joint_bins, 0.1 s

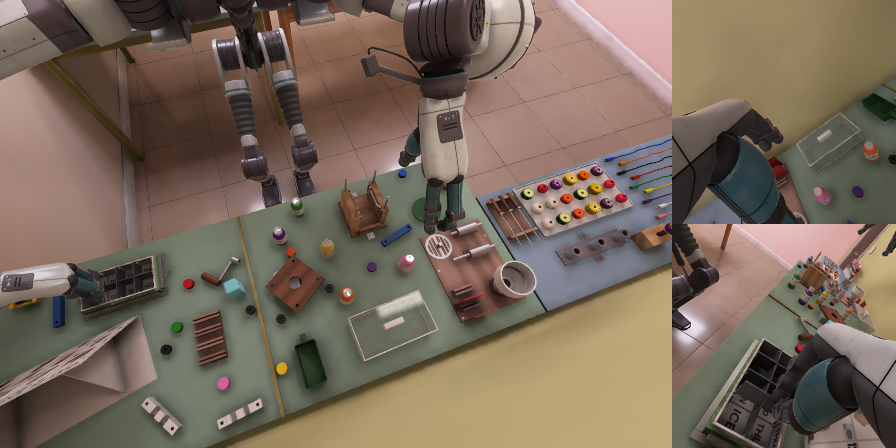R joints 116 76 -87 88 127 -78 -89, 655 -494 73, 2 4 -100, -5 100 4, 0, tips 22 49 153, 30 67 155, 6 68 154. L joints 110 55 -51 118 63 -97 52, 724 238 300, 0 0 -100, -100 0 0, 119, tips 22 14 152, 30 -130 154, 6 -130 154. Torso joints 293. Base. Camera 957 14 767, -41 12 -91, 27 96 0

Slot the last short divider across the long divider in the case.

128 128 128 128 128 128 128 0 128 128 128 128 128 128 128 128 128 128 128 128 128 128 128 128 255 128 128 128 128 128 128 128 128 128 128 128 128 128
